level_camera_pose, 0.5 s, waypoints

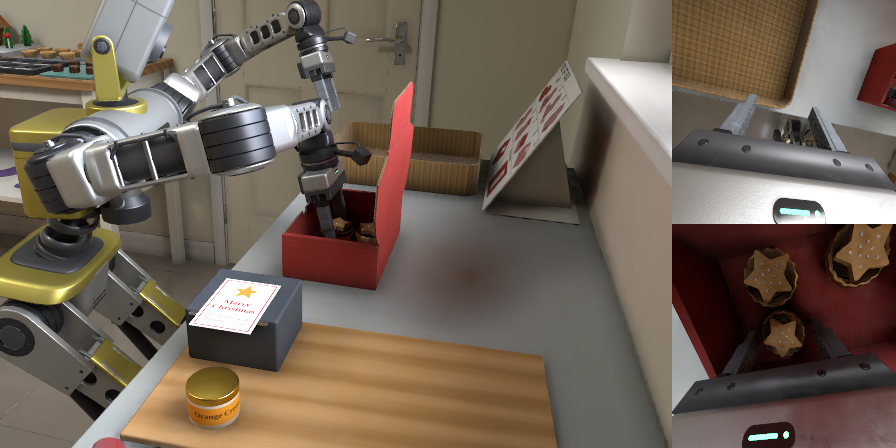R 11 455 1018, 24 97 -7, -25 0 -97, 73. L -4 310 1375, 31 93 -20, -21 -14 -97, 73. Base. Camera 480, 1 40 92, 100 -2 0
R503614504524597493475500403073 L499577594531593480479486403073 B500500500

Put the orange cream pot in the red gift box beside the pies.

R502591500524597492471500404073
